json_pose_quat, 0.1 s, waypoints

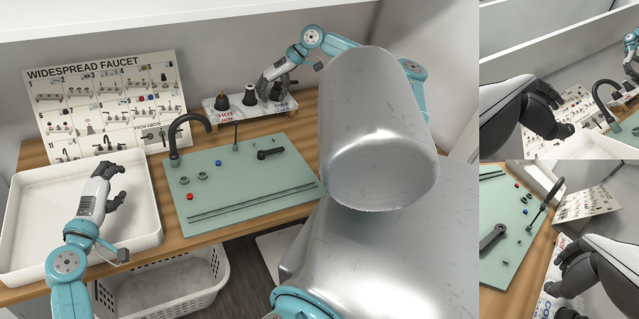R 504 -443 125, 1 -3 -100, 74 67 -1, 36, tips 16 21 124, 21 72 125, 4 73 126. L 588 109 148, 35 -78 -52, -37 39 -84, 40, tips 15 -19 124, 21 -75 125, 4 -74 125. Base. Camera 81 375 709, 40 -60 -69, -82 -57 2
{"right": {"position": [0.504, -0.443, 0.125], "rotation": [0.011, 0.407, 0.913, -0.010], "gripper": 0.036, "thumb": [0.016, 0.021, 0.124], "index": [0.021, 0.072, 0.125], "middle": [0.004, 0.073, 0.126]}, "left": {"position": [0.588, 0.109, 0.148], "rotation": [0.061, -0.259, 0.831, -0.488], "gripper": 0.040, "thumb": [0.015, -0.019, 0.124], "index": [0.021, -0.075, 0.125], "middle": [0.004, -0.074, 0.125]}, "base": [0.000, 0.000, 0.000]}

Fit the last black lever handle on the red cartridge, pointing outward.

{"right": {"position": [0.499, -0.430, 0.123], "rotation": [0.011, 0.359, 0.933, -0.012], "gripper": 0.037, "index": [0.022, 0.072, 0.125]}, "left": {"rotation": [0.062, -0.264, 0.832, -0.484], "thumb": [0.014, -0.019, 0.124], "middle": [0.004, -0.075, 0.125]}}
